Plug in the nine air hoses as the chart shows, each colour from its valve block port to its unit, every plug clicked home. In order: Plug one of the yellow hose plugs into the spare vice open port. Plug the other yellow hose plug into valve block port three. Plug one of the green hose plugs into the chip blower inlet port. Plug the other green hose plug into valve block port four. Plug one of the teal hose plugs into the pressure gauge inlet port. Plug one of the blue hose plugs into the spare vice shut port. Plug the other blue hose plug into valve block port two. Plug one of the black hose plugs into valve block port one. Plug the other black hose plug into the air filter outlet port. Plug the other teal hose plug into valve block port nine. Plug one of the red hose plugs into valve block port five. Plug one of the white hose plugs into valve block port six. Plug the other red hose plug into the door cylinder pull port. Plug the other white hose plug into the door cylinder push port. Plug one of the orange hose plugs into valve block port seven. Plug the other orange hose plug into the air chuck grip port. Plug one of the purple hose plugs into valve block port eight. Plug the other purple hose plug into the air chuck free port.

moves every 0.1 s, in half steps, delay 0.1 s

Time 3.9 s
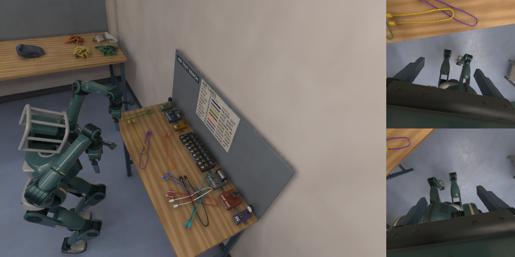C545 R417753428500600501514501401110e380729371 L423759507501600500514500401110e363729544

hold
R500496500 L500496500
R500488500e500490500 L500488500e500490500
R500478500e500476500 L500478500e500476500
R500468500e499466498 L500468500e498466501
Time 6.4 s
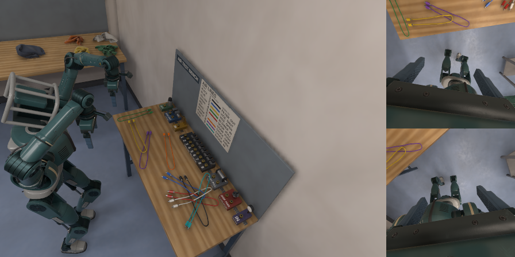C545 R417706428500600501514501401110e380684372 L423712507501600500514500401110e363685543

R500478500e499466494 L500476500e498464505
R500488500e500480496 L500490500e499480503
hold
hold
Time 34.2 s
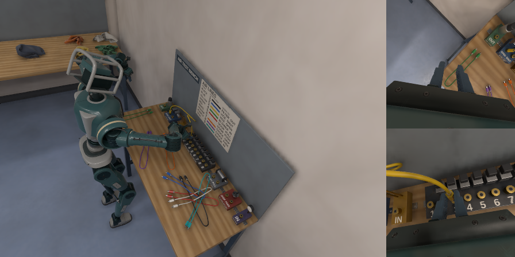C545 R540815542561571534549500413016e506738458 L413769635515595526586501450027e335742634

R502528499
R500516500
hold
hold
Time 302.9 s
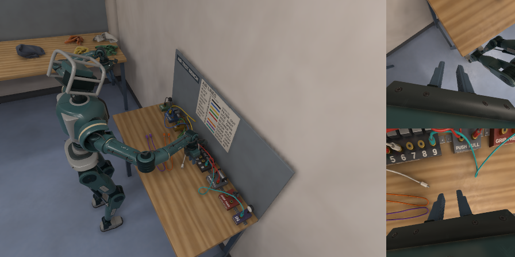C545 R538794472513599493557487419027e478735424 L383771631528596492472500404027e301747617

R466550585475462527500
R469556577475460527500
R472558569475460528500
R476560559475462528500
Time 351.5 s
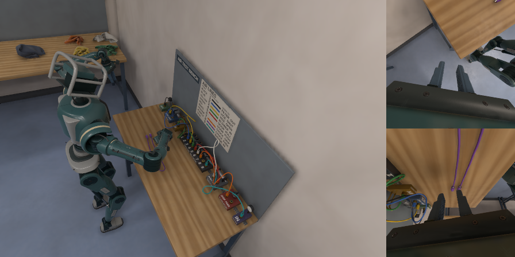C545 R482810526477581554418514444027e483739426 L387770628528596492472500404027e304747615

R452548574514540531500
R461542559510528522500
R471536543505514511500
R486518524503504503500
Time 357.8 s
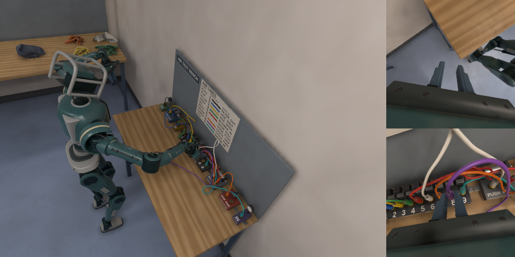C545 R559808497562571533548499412016e482739423 L387771628528596492472500404027e304747615

R508504508503500501500
hold
hold
R505516507
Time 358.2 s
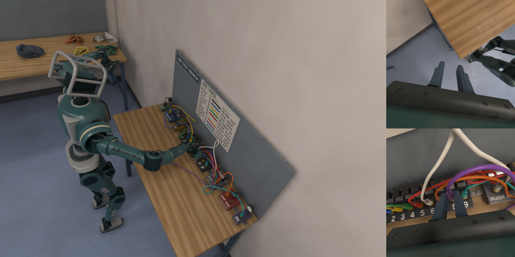C545 R561809498562571534548500412016e483740427 L387771628528596492472500404027e304747615

R510530513
R510540513
R509540509
R506534504
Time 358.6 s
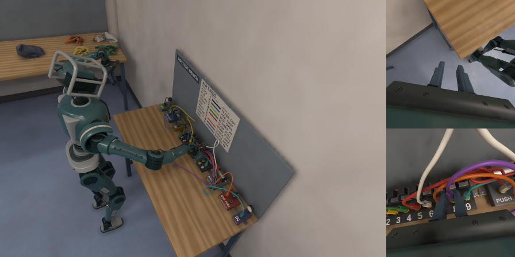C545 R563815500561571534548500412016e485742431 L387771628528596492472500404027e304747615

R503524503
R500514500
hold
hold
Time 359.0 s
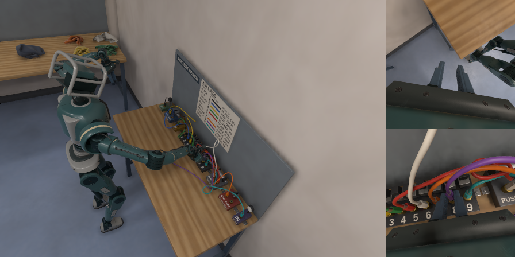C545 R563820501562571534548500412016e486746433 L387771628528596492472500404027e304747615

R499506498
R498512496
R499514498
R500512500
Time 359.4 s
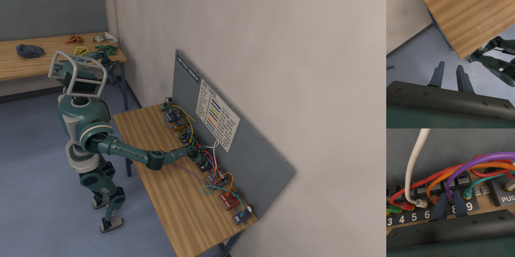C545 R563822500562571534548500412016e486746433 L387771628528596492472500404027e304747615

R500512500
R499516498
hold
hold
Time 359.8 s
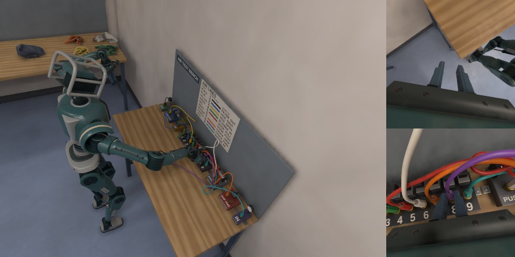C545 R563823500562570534548500412016e486748433 L387771628528596492472500404027e304747615

hold
R500518500
R500526500
R500534500
R500540500
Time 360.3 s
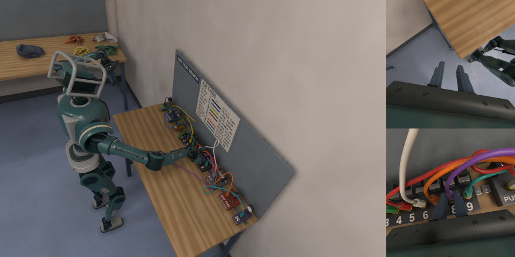C545 R563823500563570534548500412016e486749434 L386770628528596492472500404027e304747615

R502540499
R500530500
R500518500e502490510
R500506500
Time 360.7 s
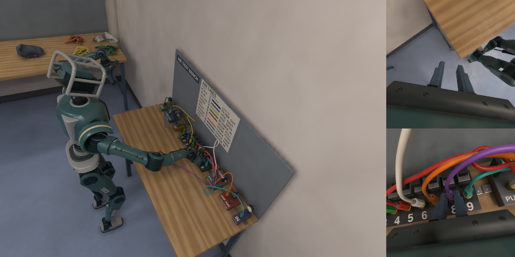C545 R563825500563569535548500412016e486750434 L386771628529595492472500404027e304747615

R500502500
R500500500
R500506500
R500514500
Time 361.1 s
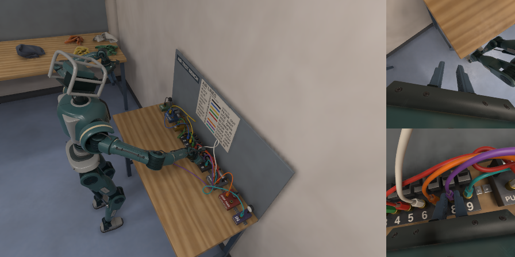C545 R563825500562571534548500412016e486748434 L387771628528596492472500404027e304746614

R499512498
R499506498
hold
hold
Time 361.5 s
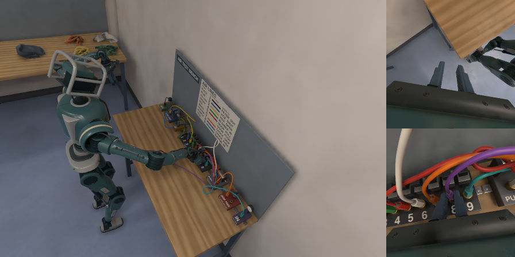C545 R563825500562570534548500412016e486748434 L387771628528596492472500404027e304746614

hold
R499506498498500501511
hold
hold
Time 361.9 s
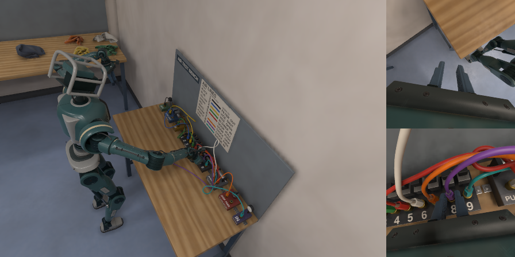C545 R563825500562571534548500412023e486748434 L387771628528596492472500404027e304746614

hold
R492488497
R477470488
R459450477
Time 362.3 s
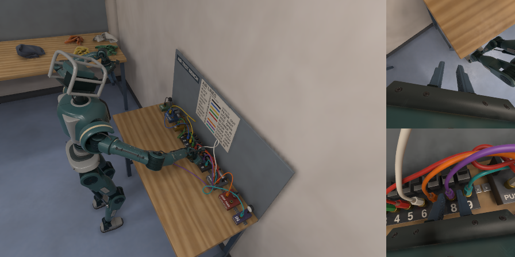C545 R562824500562571534548500412027e486748433 L387771628528596492472500404027e304746614

R443434466499500503500
R434426459495500509500
R425428454489500520500
R418436453483500530500e467462449
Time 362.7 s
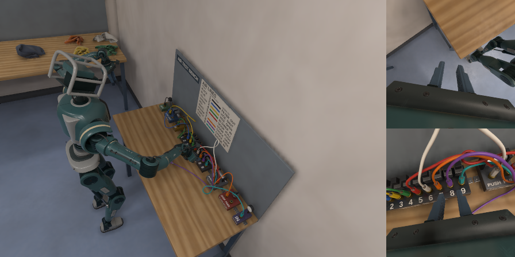C545 R549809492559574532548500412027e480741419 L387771628528596492472500404027e304746615

R414442453480500535500e470466461
R422448458481500532500
R436462465484500529500
R457476477489498520500
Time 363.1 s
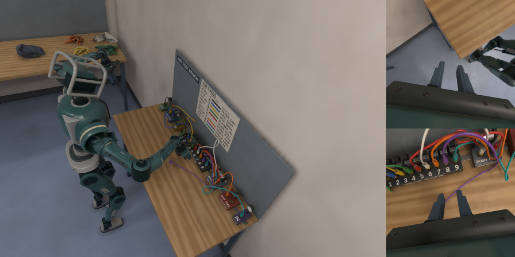C545 R532797483540589522548500412027e473735409 L387771628528596492472500404027e304747615

hold
R497500497497500503500
hold
hold
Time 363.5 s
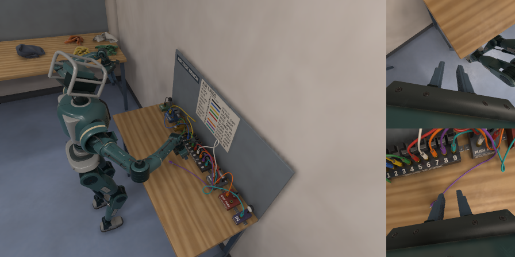C545 R528796481534592519549500413027e471734407 L387771628528596492472500404027e304747615

B500499500
B500495500
B500490500
B499485500
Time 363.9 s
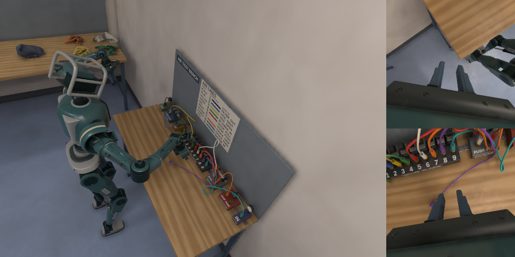C545 R529795480534592518548500413027e472734407 L387771627528596492472500404027e305747614

B499481500
B499477500
B499473500
B499470500
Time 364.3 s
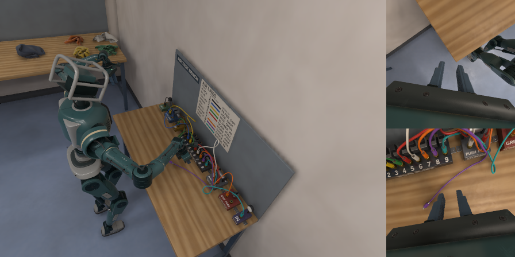C545 R533796472534592518548500413027e476734400 L392771619528596492472500404027e308747607

B499467500
B499466500
B499464500
B499463500
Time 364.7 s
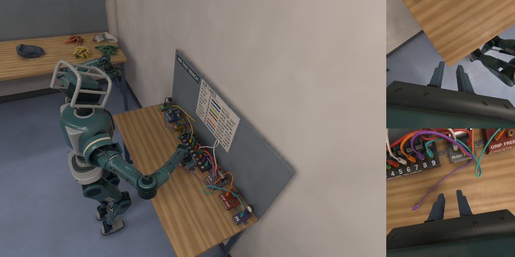C545 R540796459534592519548500413027e482734388 L399771607528596492472500404027e315747595

B499463500
B499463500
B499465500
B499466500
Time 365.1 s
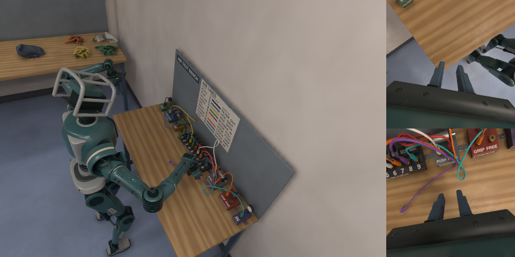C545 R548796445534592519548500413027e490734374 L407771592528596492472500404027e323747581

B499469501
B499472501
B499476500
B499480500
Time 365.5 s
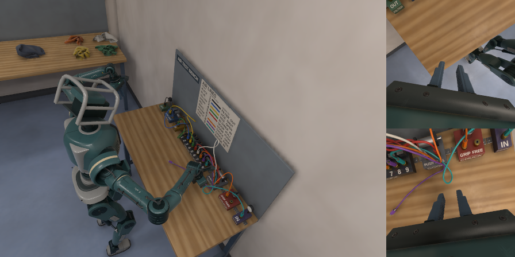C545 R554796434534592519549500413027e497734362 L413770581528596492472500404027e329747568

B500484500
B500489500
B500494500
hold
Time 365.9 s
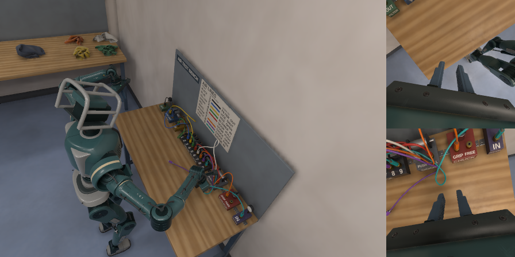C545 R557796428534592519549500413027e501734355 L416770575528596492472500404027e333747562

hold
hold
hold
R491492515500506509500
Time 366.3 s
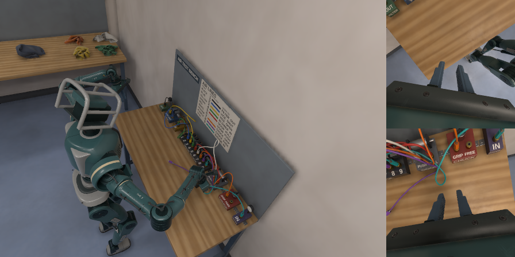C545 R557796428534592519549500413027e501734355 L416771575528596492472500404027e333747562

R480482533500514520500
R471480552499522531500
R466484566497528538500
R461494574499528542500
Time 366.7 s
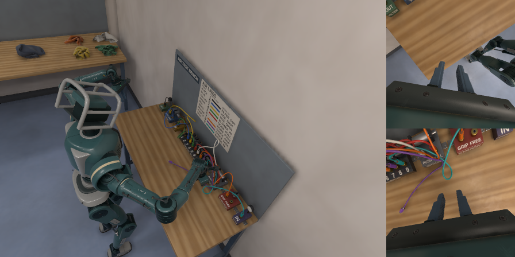C545 R553792437519597515537507407027e505731362 L416771575528596492472500404027e333747562

R459504575499528542500e534484581
R460514577499530542500e530492583
R462522576499530542500e528506582
R461532579499528542500
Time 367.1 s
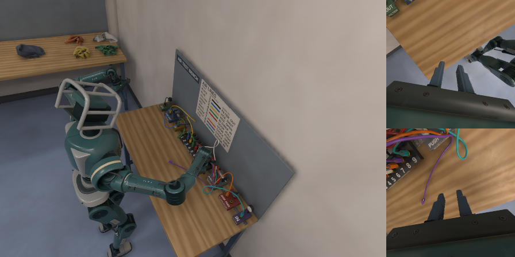C545 R544794453491599513512514402027e513727380 L416771575528596492472500404027e333747562

R460540577499528542500
R459546575501530541500
R459548575501530541500
R459552571501528541500
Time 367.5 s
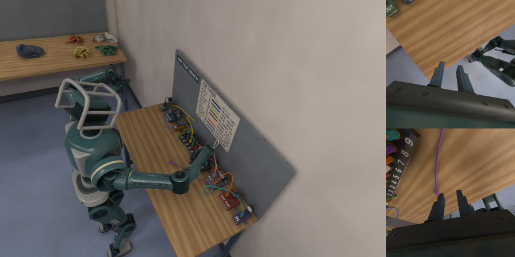C545 R536802470464591517486513402027e518735397 L416771575528596492472500404027e333747562

R458556569499528542500e500554564
R457558565498528540500
R457556561499528538500
R464548547501520526500e490566526
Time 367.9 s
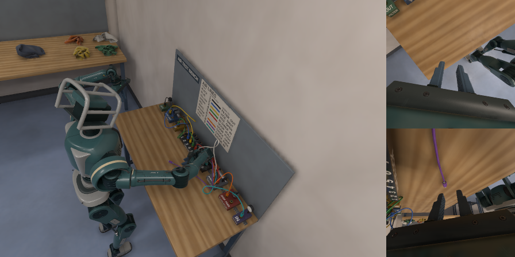C545 R527815485442577527463504407027e518747411 L416771575528596492472500404027e333746562

R473538534500510515500
R486520517
R494506507500502500500
hold
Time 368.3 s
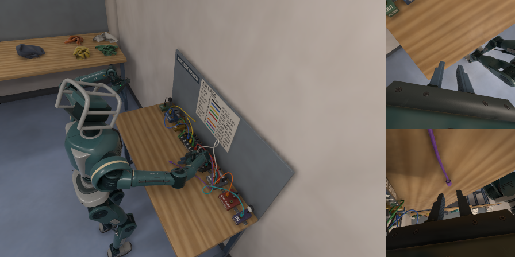C545 R522821491436570531456499410027e516757417 L416771575528596492472500404027e333747562

R501500497
R498500501
R482510513
R462520523501502497500
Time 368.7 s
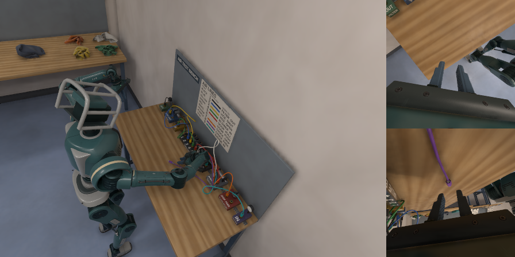C545 R521821491437571531455500411027e516757416 L416771575528596492472500404027e333747562

R449530529499504498500
R448536530499506498500
R455544527499504498500
R467544519499504498500
